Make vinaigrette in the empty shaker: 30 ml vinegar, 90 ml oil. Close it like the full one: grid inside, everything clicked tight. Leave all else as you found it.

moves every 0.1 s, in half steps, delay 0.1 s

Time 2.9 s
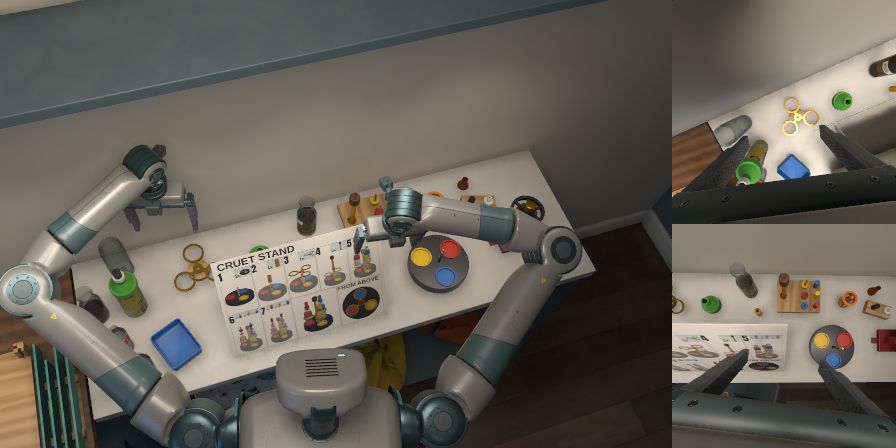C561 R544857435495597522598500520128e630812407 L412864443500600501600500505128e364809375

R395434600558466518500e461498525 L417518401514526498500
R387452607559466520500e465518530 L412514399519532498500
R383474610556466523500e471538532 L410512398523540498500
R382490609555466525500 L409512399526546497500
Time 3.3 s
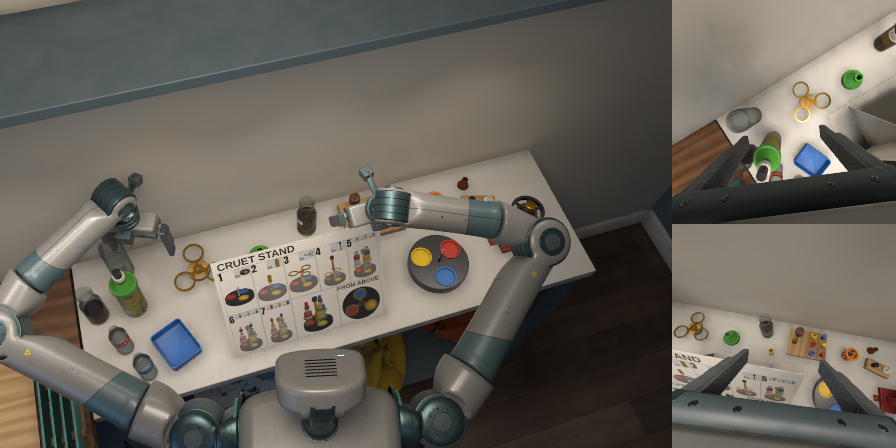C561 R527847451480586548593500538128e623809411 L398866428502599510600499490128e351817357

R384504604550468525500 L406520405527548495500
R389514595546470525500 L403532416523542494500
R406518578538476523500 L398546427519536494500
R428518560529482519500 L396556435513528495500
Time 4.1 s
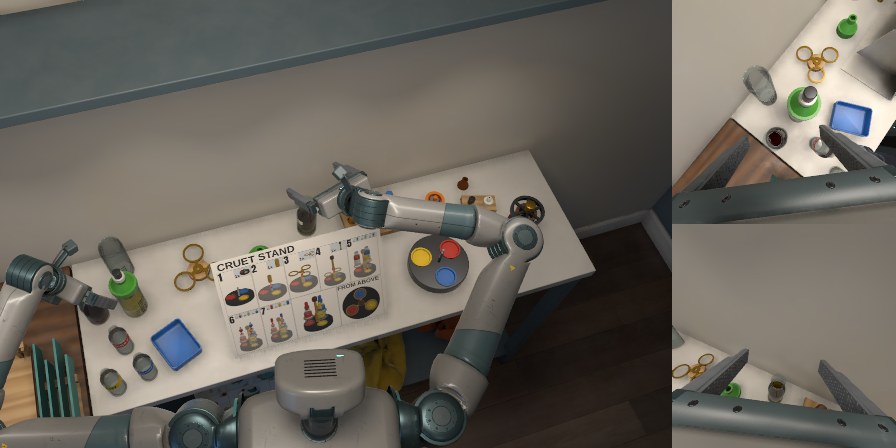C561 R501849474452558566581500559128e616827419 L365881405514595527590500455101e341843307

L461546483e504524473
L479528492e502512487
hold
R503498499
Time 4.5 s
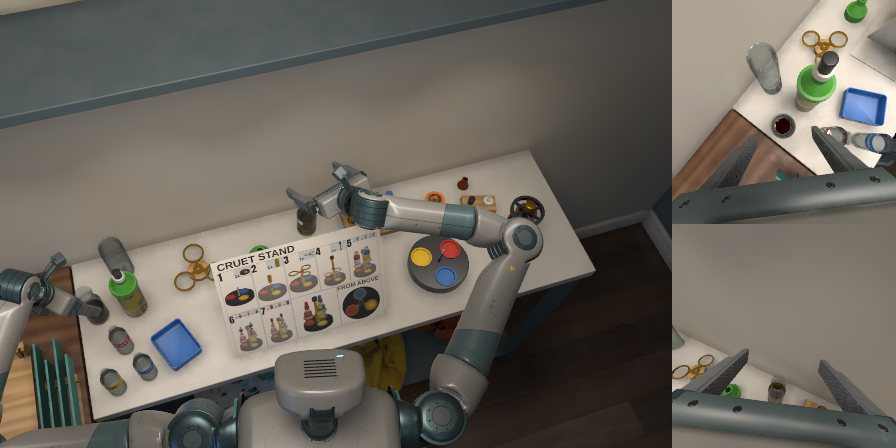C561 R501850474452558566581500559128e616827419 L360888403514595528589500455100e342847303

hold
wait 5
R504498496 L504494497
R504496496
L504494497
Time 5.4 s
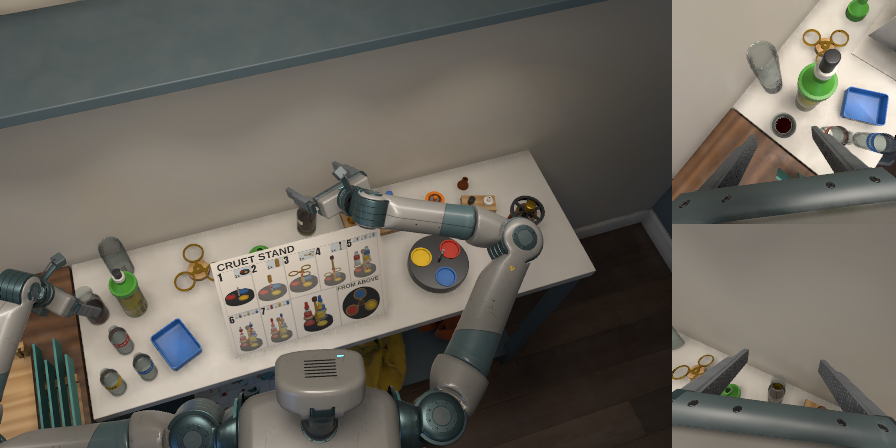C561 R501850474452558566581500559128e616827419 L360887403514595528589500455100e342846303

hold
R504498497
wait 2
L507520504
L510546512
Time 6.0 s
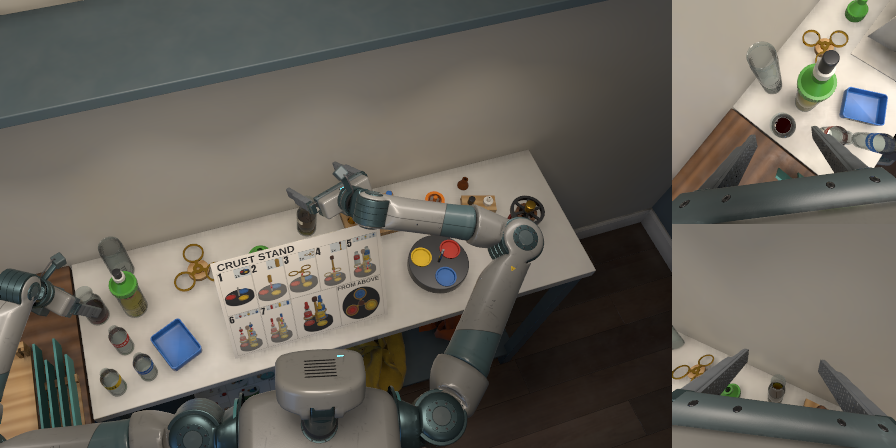C561 R501849474452558566581500559128e616827419 L360887403514595528589500455100e342846303

L513572520
L515586523
L515582523
L514570518
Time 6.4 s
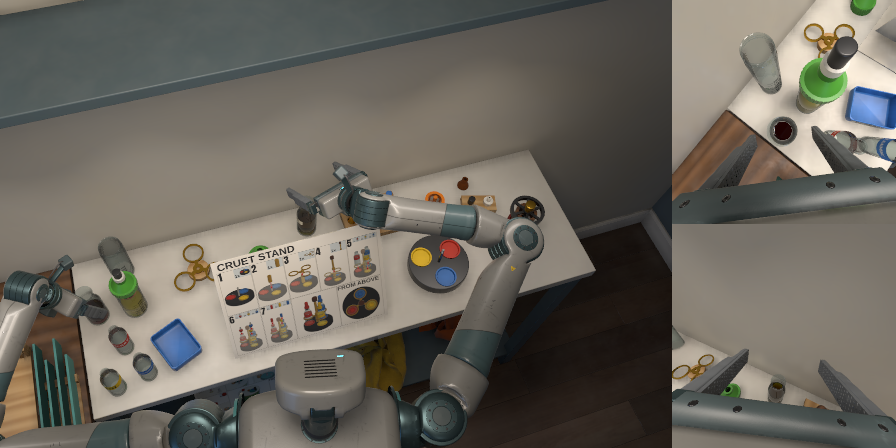C561 R501849474452558566581500559128e616827419 L362899406514595527589500455100e341846305

L511552514
L507540508
L506524505
hold
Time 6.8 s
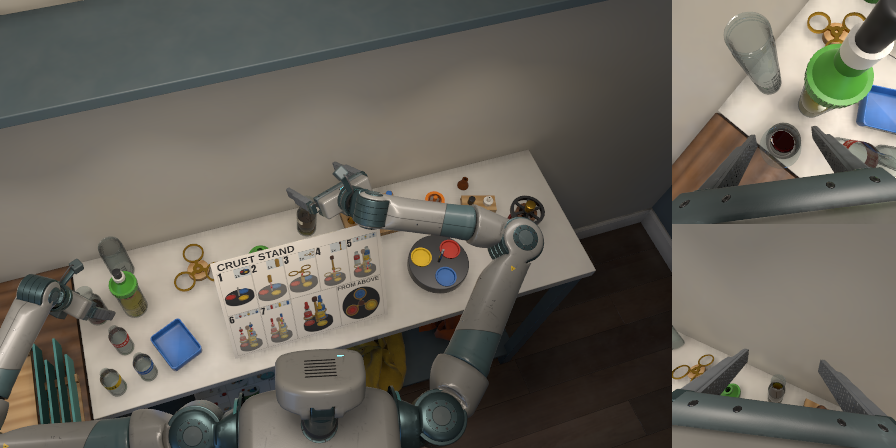C561 R501849474452558566581500559128e616827419 L363908409514595527589500455100e341845306

hold
L501498498500502500460
L501496498500502500460
L501496498500500500460
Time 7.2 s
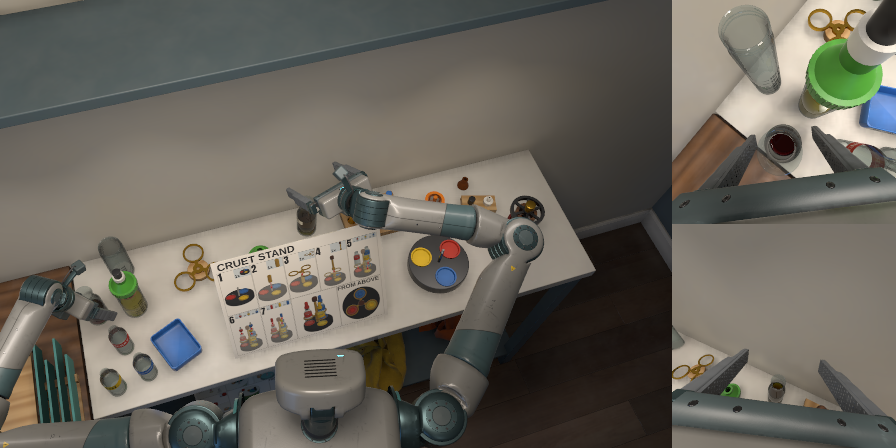C561 R501849474452558566581500559128e616827419 L364909409514595527589500455091e341845306

L503496499500500500460
L504498497500500500490
L504498497500500500490
L504494497500500500490
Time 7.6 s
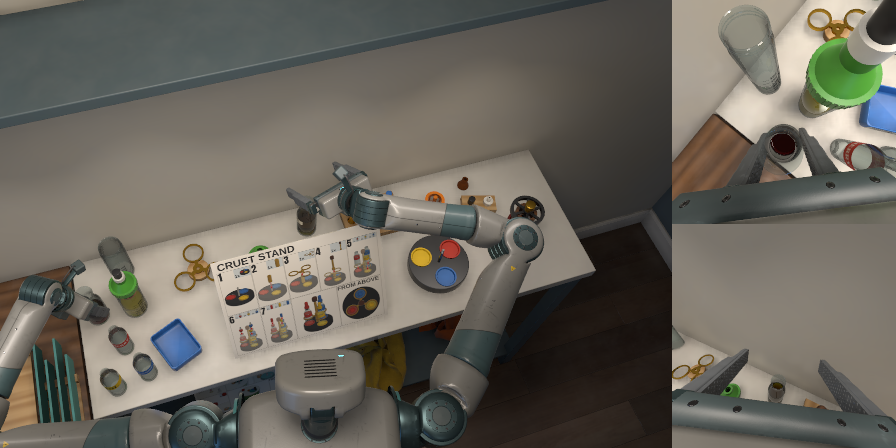C561 R501849474452558566581500559128e616827419 L364909409514595527589500455055e341845307

L501484498
L501470498
L501456498
L503452499
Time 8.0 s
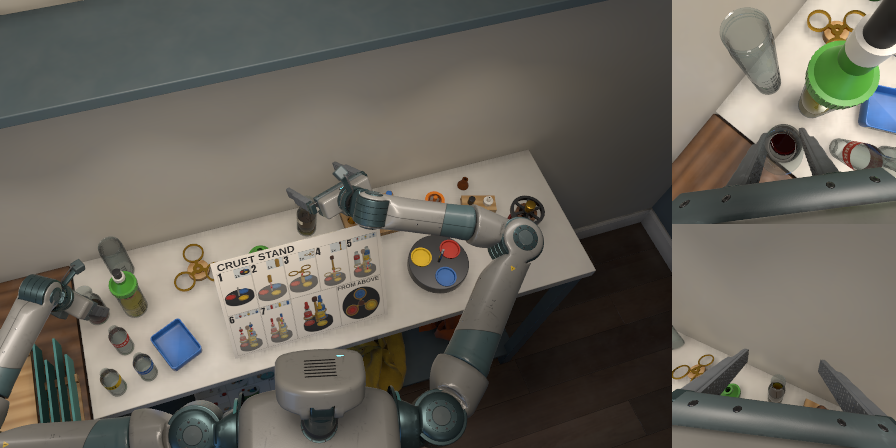C561 R501849474452558566581500559128e616827419 L363907409514595527589500455055e341845307

L503460499
hold
hold
hold
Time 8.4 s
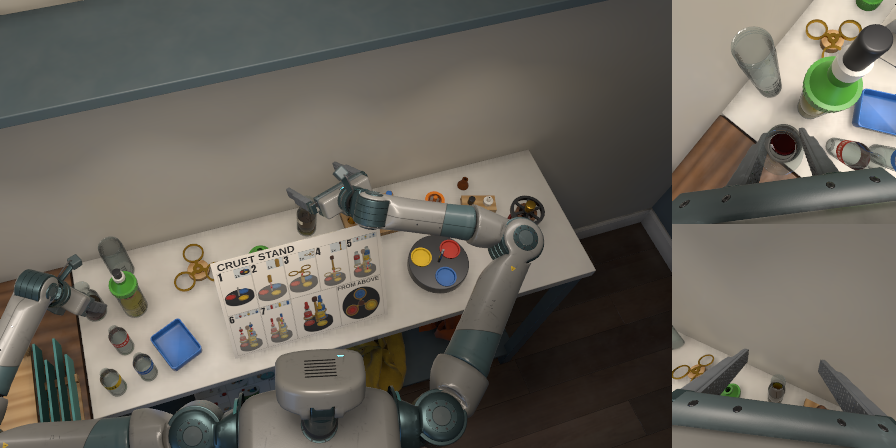C561 R501849474452558566581500559128e616827419 L364902409514595527589500455055e341844307

hold
L500484500502496501500
L498470504502490501500
L492448512500482500500
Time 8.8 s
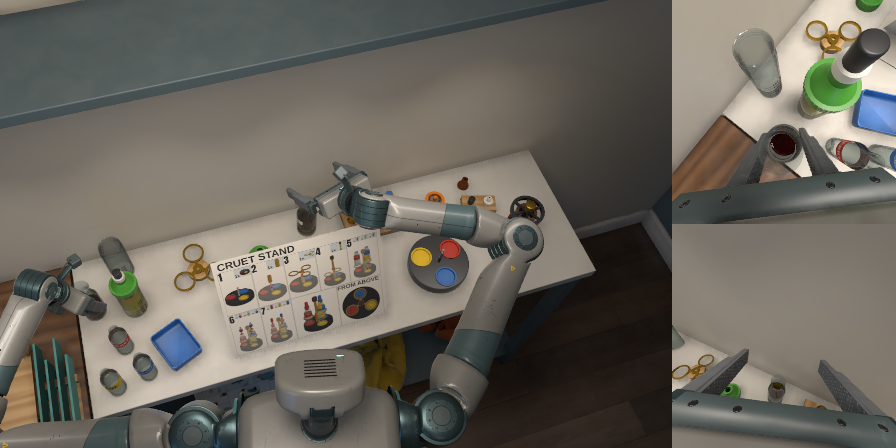C561 R501849474452558566581500559128e616827419 L363901409514595527589500455055e341844307

L489430522500472500500
L487406536501464498500
L489388546501456498500
L495372555501448498500
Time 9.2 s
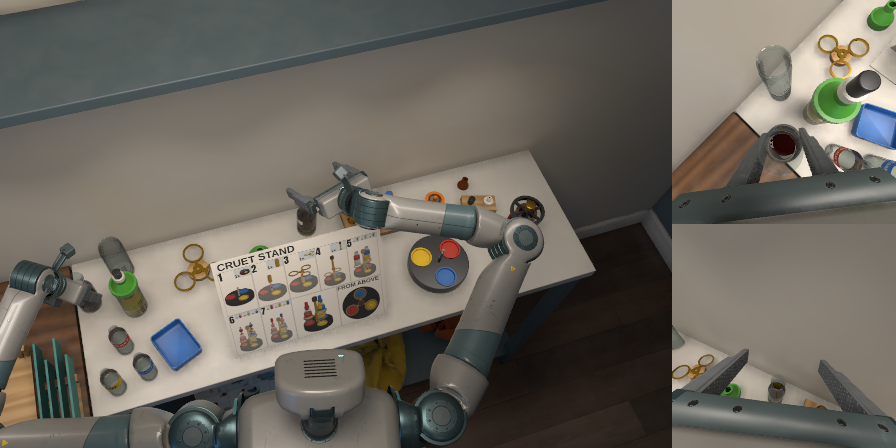C561 R501849474452558566581500559128e616827419 L362892413510595529594500467055e341842310

L507368562500442496500
L530372566501438494500e509436596
L550382569503434490500
L571400568502432487500
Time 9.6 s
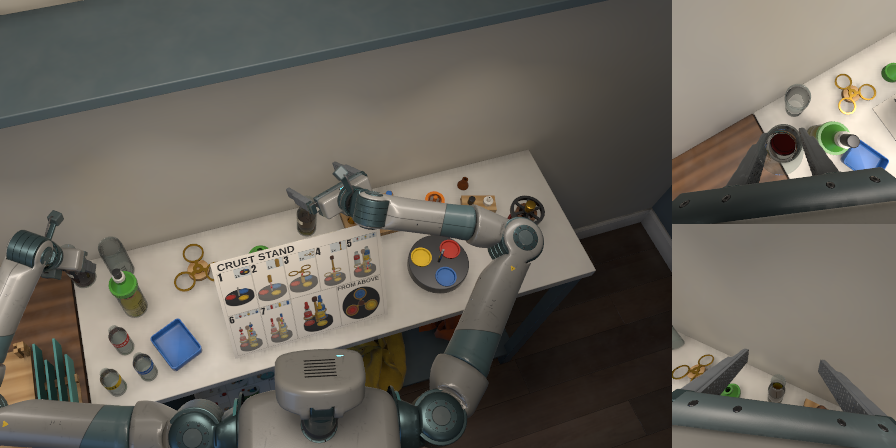C561 R501849474452558566581500559128e616827419 L363870424503595531600497501055e341832327

L585422567501430485500
L596452563499432479500
L601480561499432475500
L601516558499434470500e525466575
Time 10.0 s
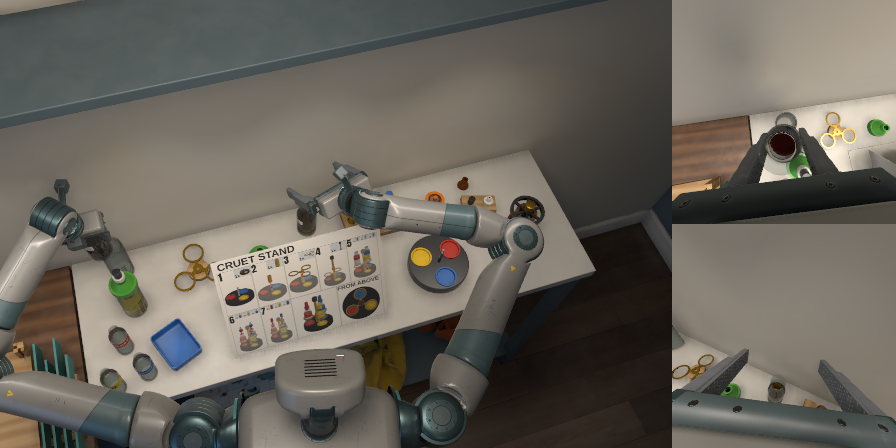C561 R501849474452558566581500559128e616827419 L374859433499595531593490534055e344824338

L598548555498436468500
L589580550497440465500
L578602545495444464500
L562616537495450464500
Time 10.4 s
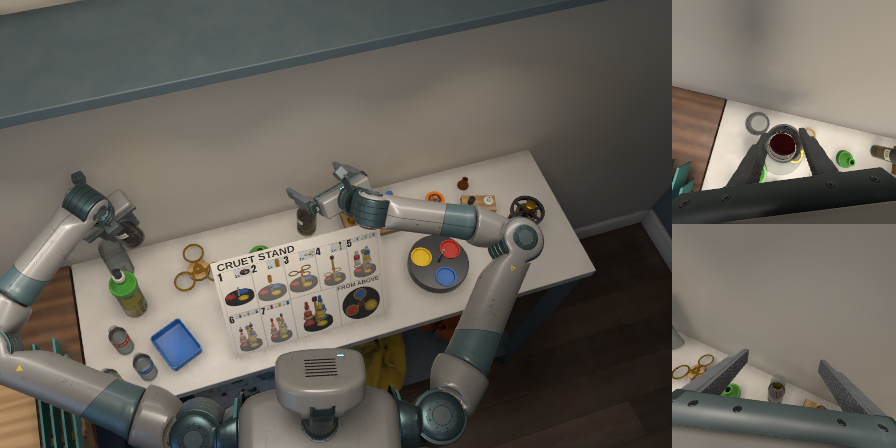C561 R501849474452558566581500559128e616827419 L389865443503595530573477564055e348820349

L546616529495454464500
L529602519494462466500
L513582509494468471500e495530497
L501554503496478476500
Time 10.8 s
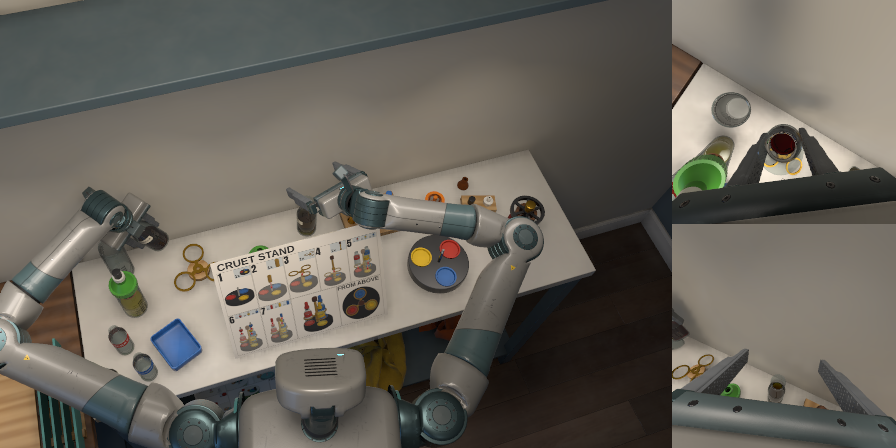C561 R501849474452558566581500559128e616827419 L397885449515594529546467582055e348827353

L495530497500486482500
L495510497503494479500
L497502496506498474500
L501494498510498467500
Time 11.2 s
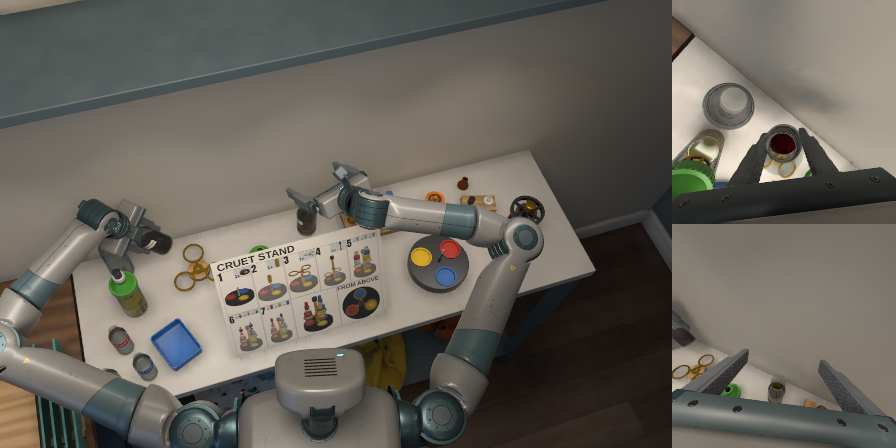C561 R501849474452558566581500559128e616827419 L397891449524592531535462586055e346830350

L504488497513500460500
L505482498515500456500
L505478498516500454500
L507476499516498454500
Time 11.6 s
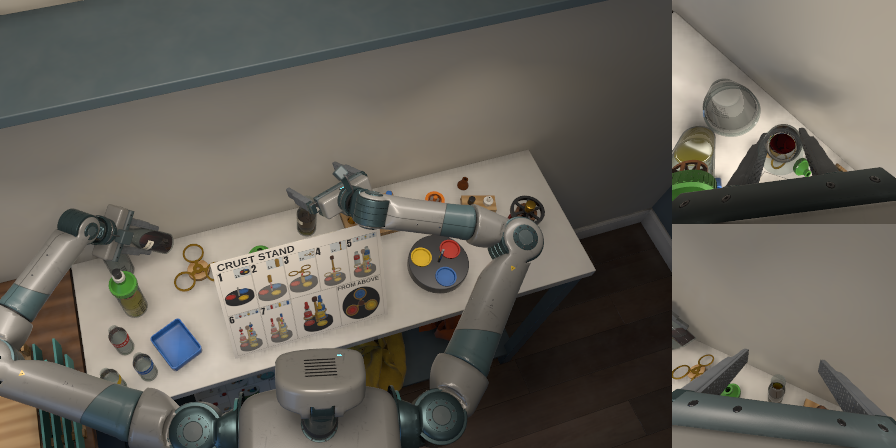C561 R501849474452558566581500559128e616827419 L397890449543583536526450583055e344835342

L506474501516498454500
L506472501516498459500
L504474502513500464500
L503480499510500476500
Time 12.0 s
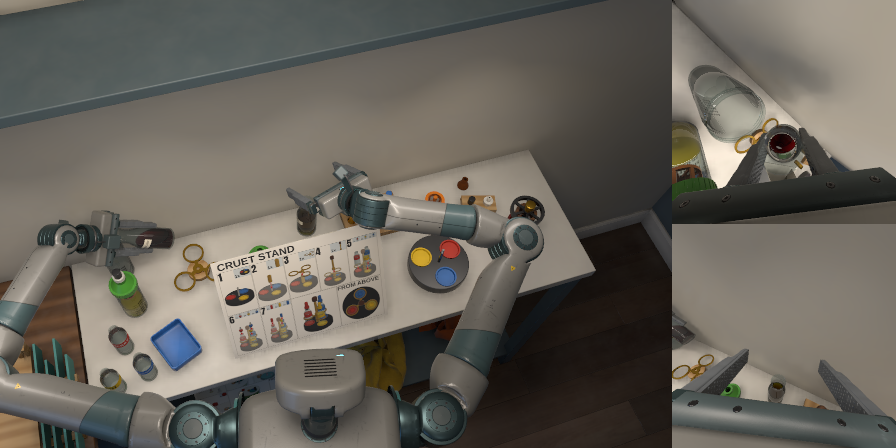C561 R501849474452558566581500559128e616827419 L398886450561566543511439578055e342839336

hold
hold
hold
hold
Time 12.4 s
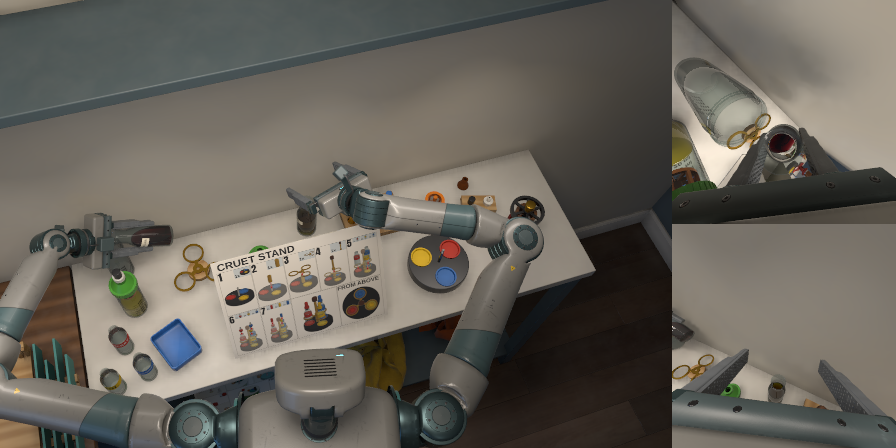C561 R501849474452558566581500559128e616827419 L398885450566560545506436576055e342839335

hold
L503490499503500490500
L505484498506500483500
L505478498510500471500
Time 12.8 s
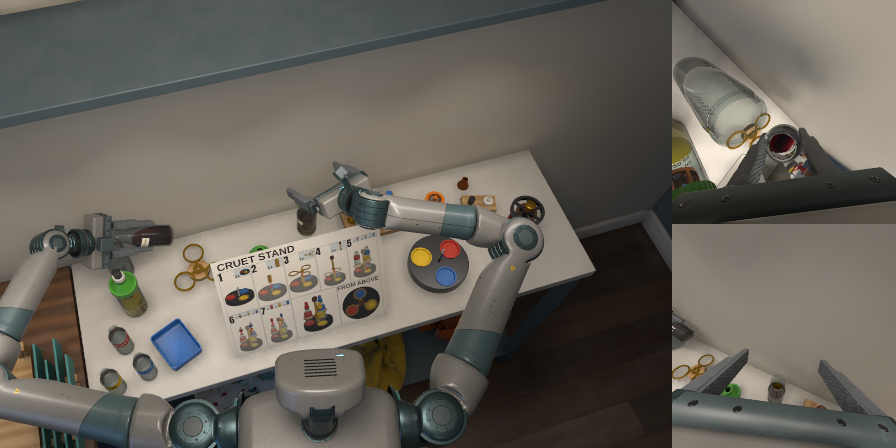C561 R501849474452558566581500559128e616827419 L398884450567559545506436576055e342840335

L505472498511500465500
L503466499513500460500
L501464498513500460500
L501472498511498470500
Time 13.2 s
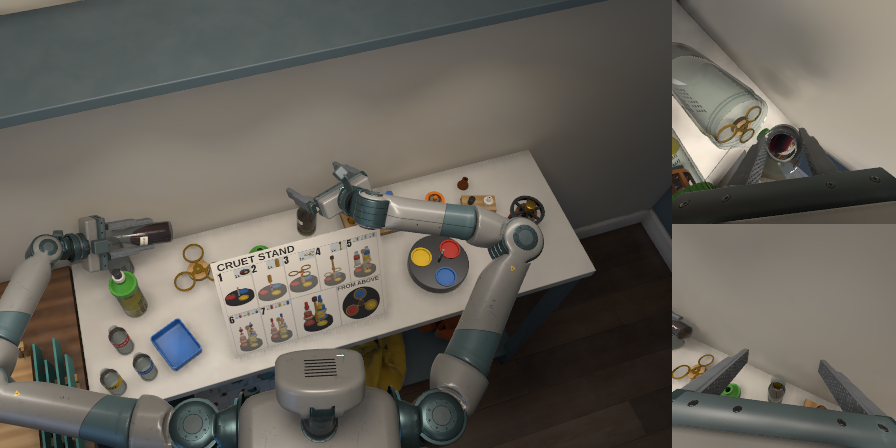C561 R501849474452558566581500559128e616827419 L399881450576544547494432573055e342842333

L501480498507498481500
L501486498
L501490498503500495500
hold
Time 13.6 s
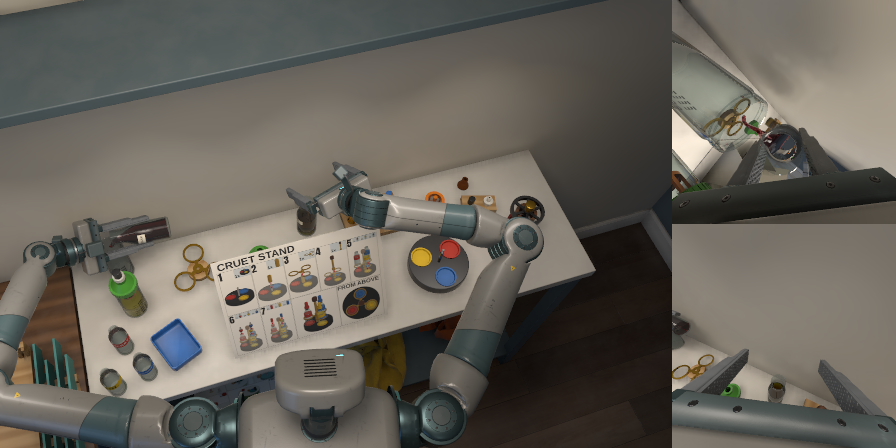C561 R501849474452558566581500559128e616827419 L398877450581531550484430569055e342843332

L504494497502500496500
L504494497502500496500
L502492496502500496500e503512504
L501492498502500496500
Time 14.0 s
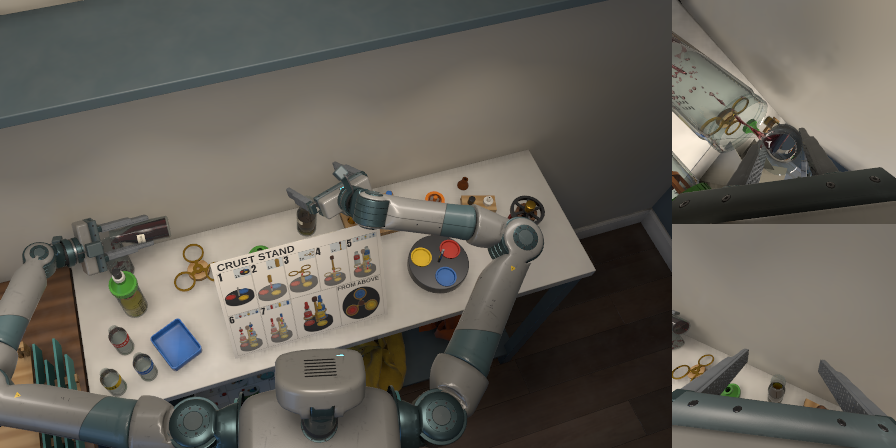C561 R501849474452558566581500559128e616827419 L398877450582529550483430569055e342843332

hold
hold
L504496497
hold
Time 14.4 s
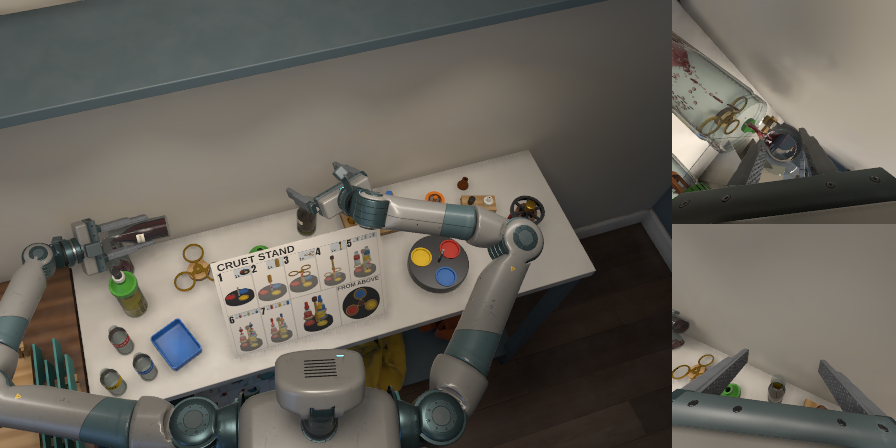C561 R501849474452558566581500559128e616827419 L398877450582528550482429569055e342845332

hold
hold
hold
hold
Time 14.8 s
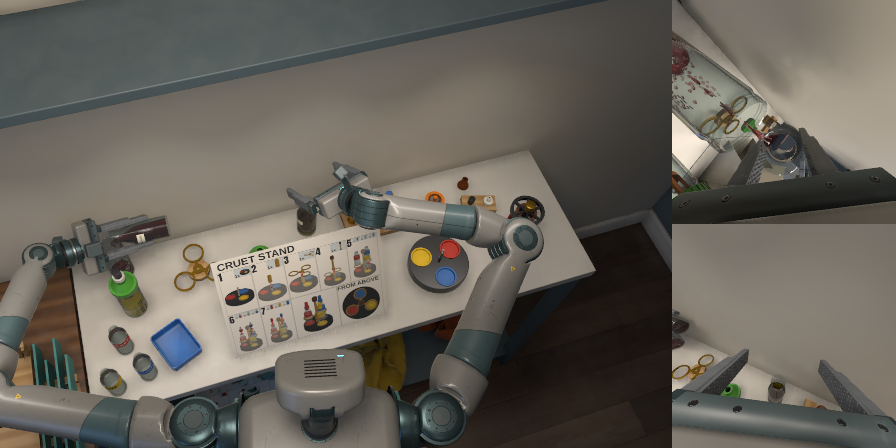C561 R501849474452558566581500559128e616827419 L398877450582528550482429569055e342845332

hold
hold
hold
L504502497497500505500
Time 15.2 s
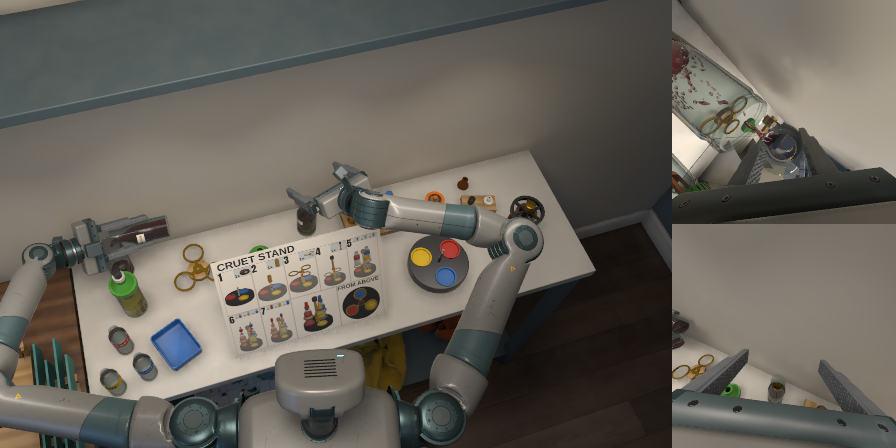C561 R501849474452558566581500559128e616827419 L398877450582528550482429569055e342845332

L504506497496500512500
L504512497493500519500
L504516497493500523500
L503518499492500525500
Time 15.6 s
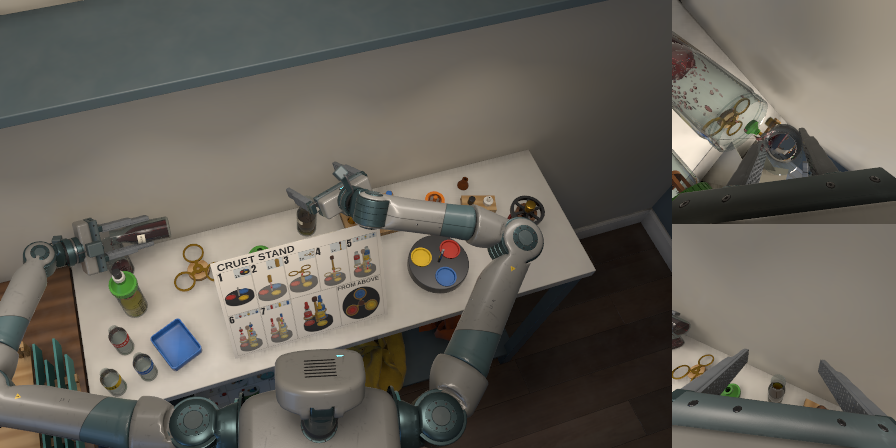C561 R501849474452558566581500559128e616827419 L398878450580534549487430570055e342844332

L503516499493500523500
L501510498496500518500
L501506498496500512500
L501502498498500508500
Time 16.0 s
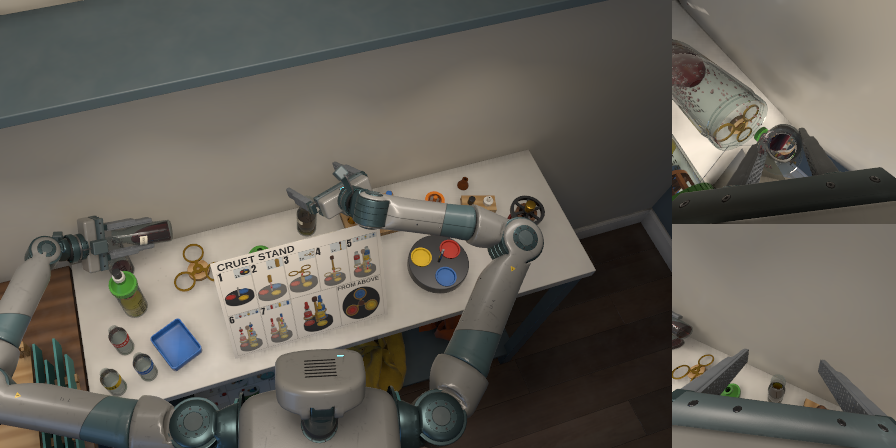C561 R501849474452558566581500559128e616827419 L399881450576545548495432573055e342843333

hold
L502496496
hold
hold
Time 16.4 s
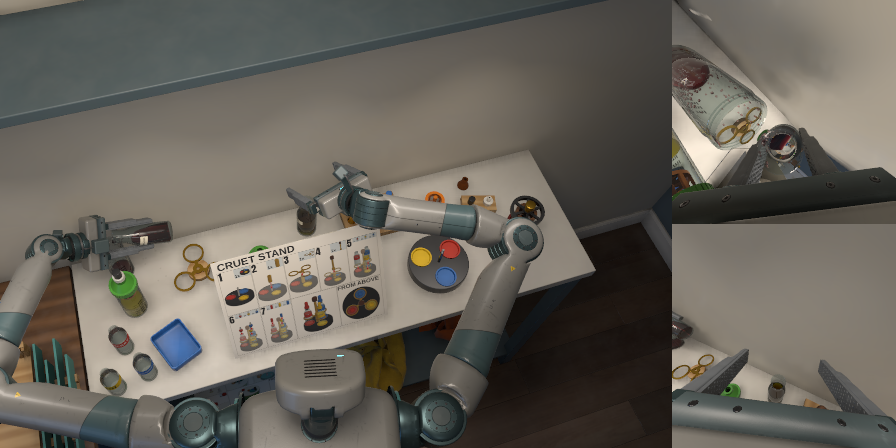C561 R501849474452558566581500559128e616827419 L398882450574548547497432573055e342843333

hold
hold
hold
hold
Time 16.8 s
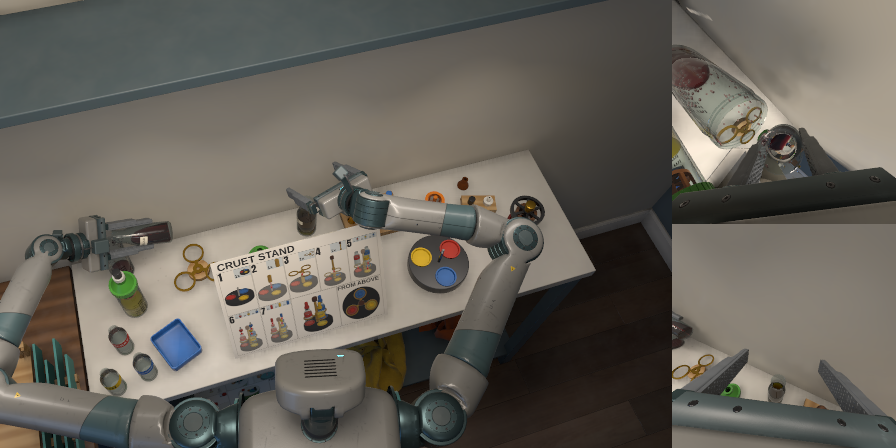C561 R501849474452558566581500559128e616827419 L398882450574548547497432573055e342843333

hold
hold
hold
hold
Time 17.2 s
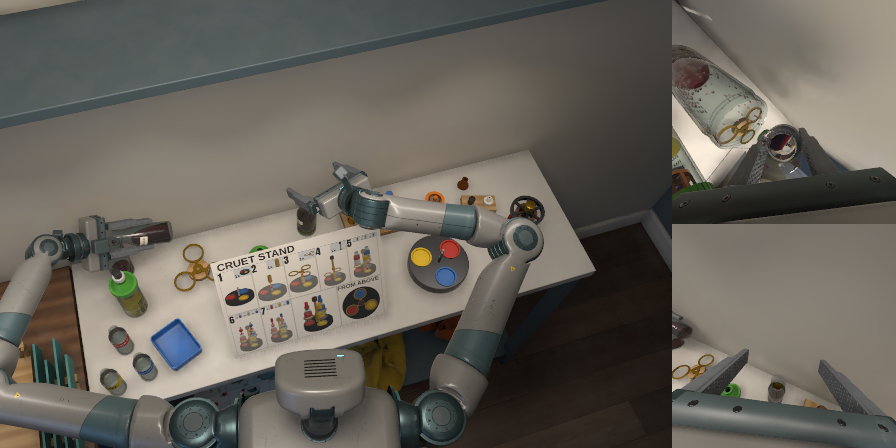C561 R501849474452558566581500559128e616827419 L398882450574548547497432573055e342843333

L503490499503500490500
L503482499506500483500
L504474497510500471500
L502470496510500467500
